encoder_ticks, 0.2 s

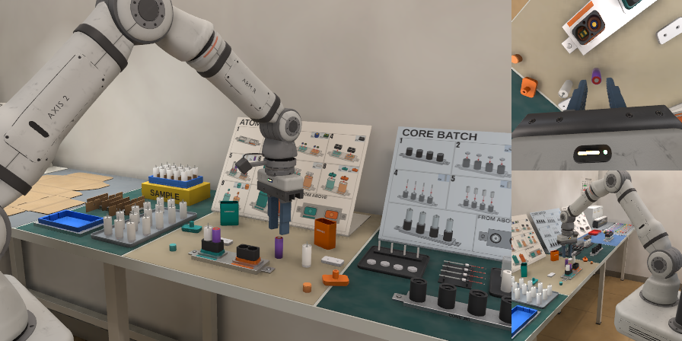R joints 5 37 91 0 52 8, 643 -50 873, 0 0 -100, 22 98 0, 31. Torso joints 429. Base. Camera -61 -696 1208, 68 70 -21, 72 -70 0
2105,2470,3085,2051,2636,2135,31,429,0,0,2048

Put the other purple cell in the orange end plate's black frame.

2106,2494,3095,2051,2602,2134,31,429,0,0,2048
